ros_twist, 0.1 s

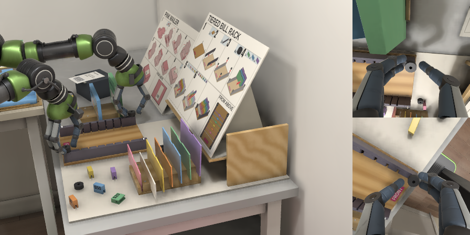R 396 -35 64, -3 -1 -100, -81 -59 3, 29, tips 0 -23 146, 12 23 147, -12 24 147. L 617 137 63, -4 1 -100, 100 -5 -4, 28, tips 0 25 145, 12 -18 146, -12 -23 147. Base. Camera 351 -1324 691, 25 88 -41, 95 -29 -5

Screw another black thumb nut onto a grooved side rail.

right_twist: {linear: {x: 0.000, y: 0.000, z: 0.000}, angular: {x: 0.00, y: 0.00, z: 0.00}}
right_gripper: {position: 0.032}
right_thumb: {thumb_x: 0.000, thumb_y: 0.000, thumb_z: 0.000}
right_index: {index_x: 0.000, index_y: -0.014, index_z: 0.001}
right_middle: {middle_x: 0.000, middle_y: -0.015, middle_z: 0.001}
left_twist: {linear: {x: 0.000, y: 0.000, z: 0.000}, angular: {x: 0.00, y: 0.00, z: 0.00}}
left_gripper: {position: 0.031}
left_thumb: {thumb_x: 0.000, thumb_y: 0.000, thumb_z: 0.000}
left_index: {index_x: 0.000, index_y: 0.000, index_z: 0.000}
left_middle: {middle_x: 0.000, middle_y: 0.000, middle_z: 0.000}
cmd_vel: {linear: {x: 0.000, y: 0.000}, angular: {z: 0.00}}
